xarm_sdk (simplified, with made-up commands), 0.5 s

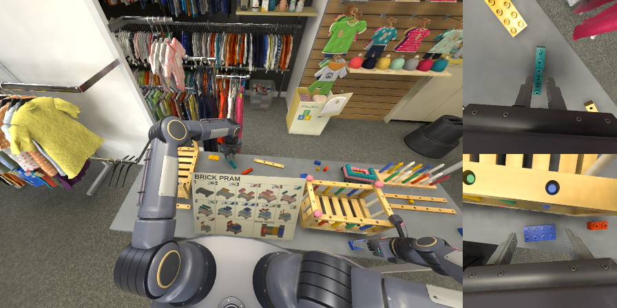R 221 -511 66, 29 6 -95, 20 -98 0, 76. L 593 62 56, 0 0 -100, 67 -74 0, 22. Base. Camera 48 5 769, 62 6 -78, 10 -100 0
right.set_servo_cartesian([220.9, -511.0, 66.2, -179.8, -17.3, 11.4])
right.set_gripper_position(585)
left.set_servo_cartesian([593.3, 61.5, 56.1, -179.9, 0.2, 42.4])
left.set_gripper_position(168)
base.move(0.0, 0.0, 0.0)

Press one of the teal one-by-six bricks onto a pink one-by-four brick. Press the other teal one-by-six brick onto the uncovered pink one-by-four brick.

right.set_servo_cartesian([219.6, -510.9, 54.6, -180.1, -17.1, 11.4])
left.set_servo_cartesian([593.5, 62.1, 55.3, -179.9, 0.2, 42.4])
base.move(0.1, 0.1, 0.0)
